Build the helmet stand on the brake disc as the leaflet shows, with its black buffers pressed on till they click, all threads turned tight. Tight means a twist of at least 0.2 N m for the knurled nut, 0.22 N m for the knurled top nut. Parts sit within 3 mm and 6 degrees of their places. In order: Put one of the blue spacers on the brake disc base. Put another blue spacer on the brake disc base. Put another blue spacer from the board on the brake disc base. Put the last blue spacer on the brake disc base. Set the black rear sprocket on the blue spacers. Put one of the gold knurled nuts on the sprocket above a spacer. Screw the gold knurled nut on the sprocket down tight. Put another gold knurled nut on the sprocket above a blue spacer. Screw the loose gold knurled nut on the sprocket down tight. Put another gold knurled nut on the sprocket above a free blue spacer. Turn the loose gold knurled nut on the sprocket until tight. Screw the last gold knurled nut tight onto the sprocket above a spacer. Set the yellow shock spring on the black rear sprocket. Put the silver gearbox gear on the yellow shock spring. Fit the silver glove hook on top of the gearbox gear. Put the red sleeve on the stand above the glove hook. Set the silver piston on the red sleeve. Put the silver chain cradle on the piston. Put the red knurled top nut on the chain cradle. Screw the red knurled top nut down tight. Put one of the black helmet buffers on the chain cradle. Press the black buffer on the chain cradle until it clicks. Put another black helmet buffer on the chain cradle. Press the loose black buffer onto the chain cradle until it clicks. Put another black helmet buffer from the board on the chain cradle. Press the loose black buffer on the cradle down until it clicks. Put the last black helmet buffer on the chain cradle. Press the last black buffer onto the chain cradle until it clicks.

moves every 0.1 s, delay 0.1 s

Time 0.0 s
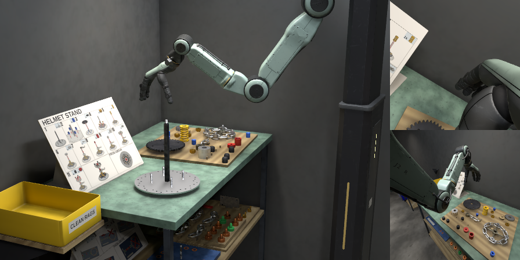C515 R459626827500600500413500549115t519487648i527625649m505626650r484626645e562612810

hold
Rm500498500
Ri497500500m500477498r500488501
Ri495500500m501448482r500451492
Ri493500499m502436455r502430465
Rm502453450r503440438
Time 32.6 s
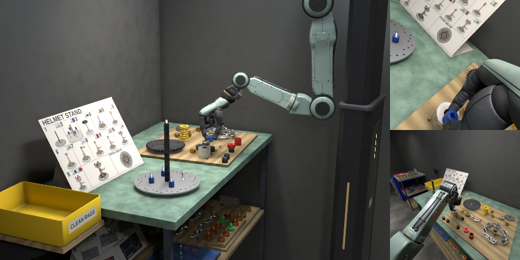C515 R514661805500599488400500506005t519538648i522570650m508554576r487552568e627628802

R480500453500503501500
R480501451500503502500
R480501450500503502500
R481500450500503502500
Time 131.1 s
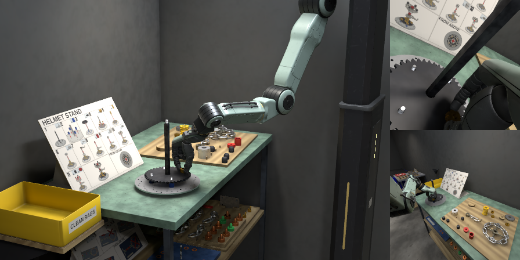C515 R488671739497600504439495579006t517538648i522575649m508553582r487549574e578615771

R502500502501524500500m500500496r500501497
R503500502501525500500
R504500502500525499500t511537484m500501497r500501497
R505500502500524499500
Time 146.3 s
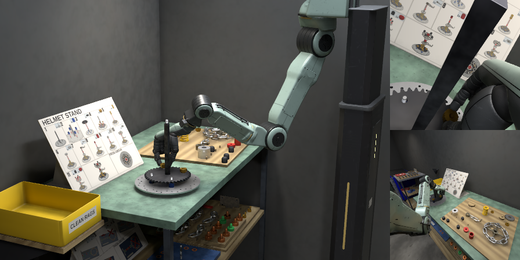C515 R471670751487598487416496554009t520536648i521574650m508554576r486552567e574654781

R501501500499497500500t499500500i500501500
R500501500498481500500t500499500
R499501501498467501500i500501500
R499500502497463501500t500499500
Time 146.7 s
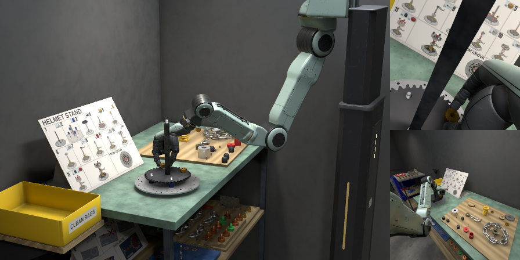C515 R471670751490598484408497539012t520534648i521577650m508554576r486552567e575655784

R499500502496463501500t500498500i500501500
R498500500496462501500
R497500500496462500500t500499500
R497499500496462499500
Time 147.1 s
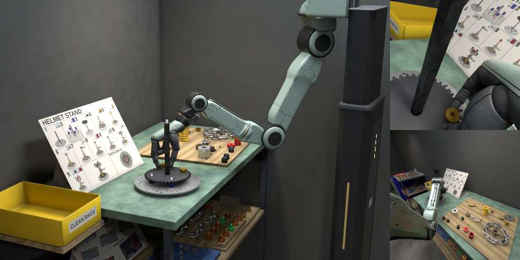C515 R471671751501597477401497484014t520532648i521578650m508554576r486552567e575656792

R497499501496462499500i500499499
R497499500496462499500
R497499499497462498500m500499502r500499502
R498499499497465498500
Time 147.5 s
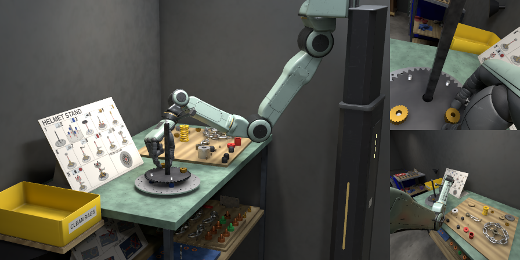C515 R470671751516596478426497433014t520532648i521578649m508554576r486552567e562650797

R498499499497469498500i500500501
R499499499498471498500
R499499499499474498500i500501500m500500502r500499503
R499499499500478498500m500500506r501499506
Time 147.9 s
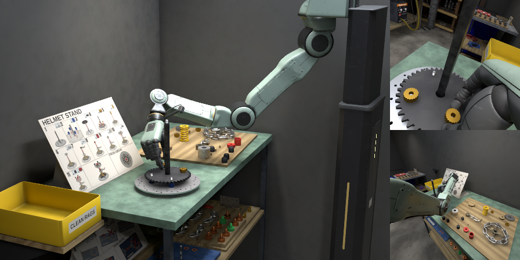C515 R470671750528595485464496407014t520532648i521578650m508553578r486551569e546637797

R499500498500481498500r501499506
R499500498500481498500t499500500i499502500m500499507r501498508
R499499499500485499500t500503501i500498501m499500507
R500498500500491500500t500504500
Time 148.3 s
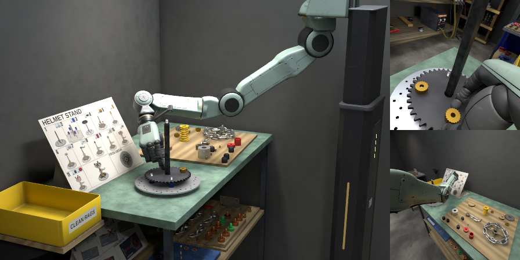C515 R470671750534594494493496400014t520532648i521580650m508552585r487548578e534623795

R500500500500501500500t500504500i500496500
R500500501500513500500t500504499i500497499
R501500502500519500500t501510497i501492497m500500497r500501497
R502500502500521500500t501515496i502487496m500500496r500500496
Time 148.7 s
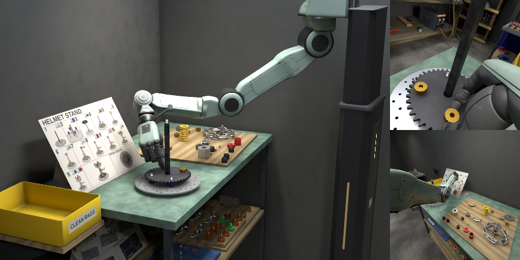C515 R470671750534594492486496401011t519535649i521577650m508552589r487548580e534623795

R501500502500524500500t502518495i502483495
R501500502500527500500t503522493i503479493m500500496r500500496
R501500502500529500500t503523493m500500496
R502500502499532500500t503522493r500500497
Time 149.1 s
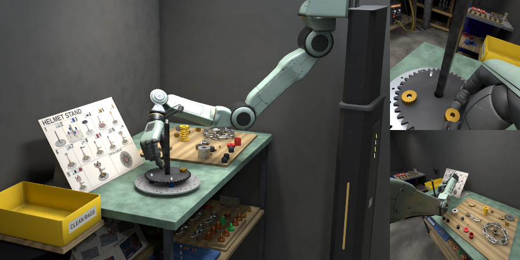C515 R470671751528594480450497413008t519537648i521575649m508553584r487548575e546637798

R502500502500534500500t503520494i503482494m500500496r500500497
R502500502500536500500t503518495i503484495r500501497
R503500501500537500500t502516495i502485495m500500496r500501497
R503500501500537500500t502516496i502486496m500500497r500501497
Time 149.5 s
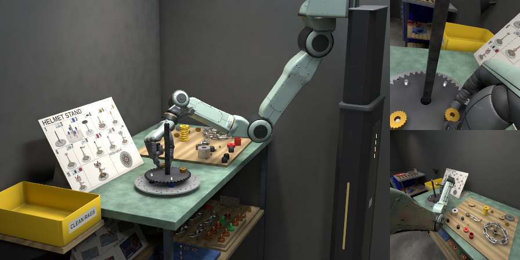C515 R470671751514594468413497451008t520537648i521575650m508553580r487549571e563651798

R503500501500536500500t502515496i502487496m500501497r499501498
R503499500500535501500r499501498
R503500500501535500500t502514496i502487496m500501498r499502499
R503500500501535500500t502513497i501488497
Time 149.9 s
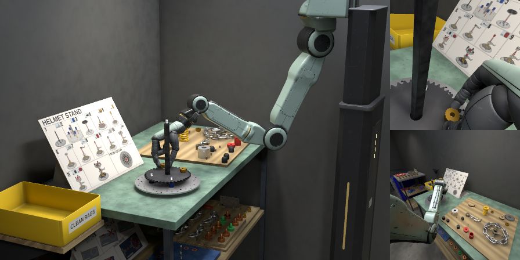C515 R471671751495594465400496503009t519537648i521576650m508554576r486550568e577658795

R502500499500534500500
R502499499500534500500t501512497
R502500499501536500500t501511497i501489497
R502500499501536500500t501508498i501492498
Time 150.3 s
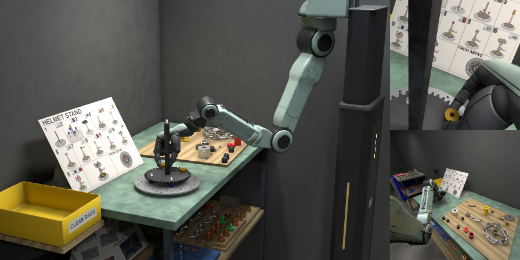C515 R471671751479594472415496553009t520537649i521576650m508554575r486552568e581658788

R502499499501525500500t500503499i500497499
R501499500501511499500t500501500i500501500
R499500502500490499500t500499500
R498500503500472499500i500501500
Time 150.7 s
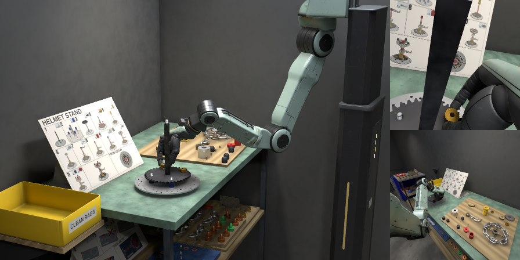C515 R471671751472594480433496574011t519535649i521577650m508554575r486552568e578656781

R498500503500465500500t500499500
R498500502499464501500t500498500i500502500
R497500501499464500500
R497499501500465500500
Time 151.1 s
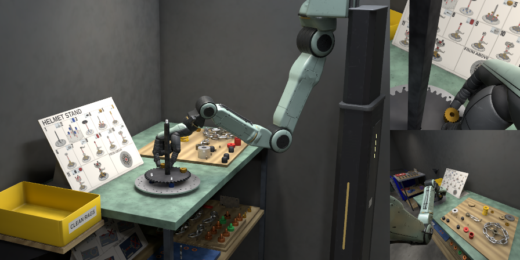C515 R471671751486594469406497533014t520533649i521579650m508554575r486552568e581658789

R497499501499464501500t500499500m500500502r500499501
R497500501499464501500m500499507r500498506
R497499500499464500500m500498509
R497499499499463500500t499500500m500499507r501499506
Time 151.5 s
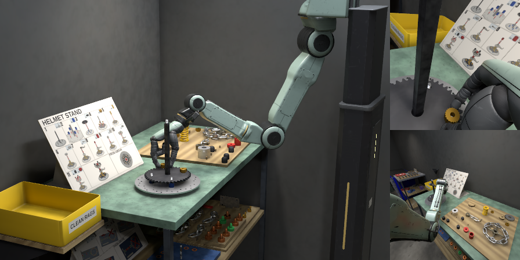C515 R470671751504594467402497480015t520533649i521580650m508553580r486550571e575657795

R497499499499462500500m500500506r501499505
R497499500499462500500m500500503r500499505
R497499499499463500500m500500503r500499503
R498499499499465500500
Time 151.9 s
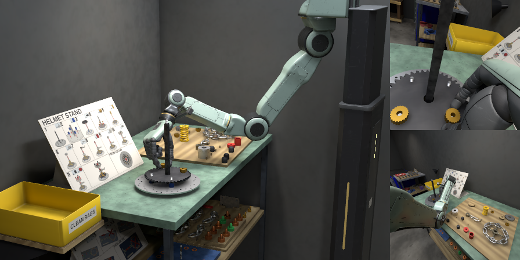C515 R470671751521594474428497431014t520533649i521580650m508552587r486549578e560648798

R498499499499468500500
R499499498499471500500m500500501r500500501
R499499498499474500500
R499499498500477501500
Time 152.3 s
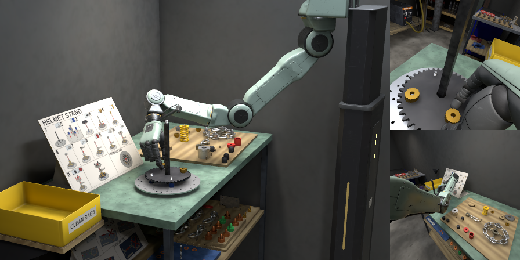C515 R470671750532594485467496406014t520533649i521580650m508552588r487548579e544635797

R499500499500478501500
R500500499500482500500t500504500i500497500m500501502
R500499499500489500500t500504499i500497499m500501501
R500499500500498500500t501511497i501490497m500500499r500500498
